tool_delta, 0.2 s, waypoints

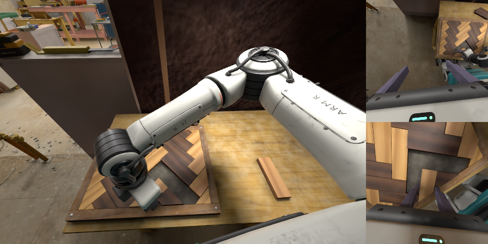R -108 451 116, 0 100 0, 73 0 -68, 53. L -436 41 110, 0 100 0, 97 0 24, 128. Base. Head -14 46. Camera 489, 0 72 70, 100 0 0

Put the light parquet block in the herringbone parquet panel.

R506504480500500500514 L500500500 E502499
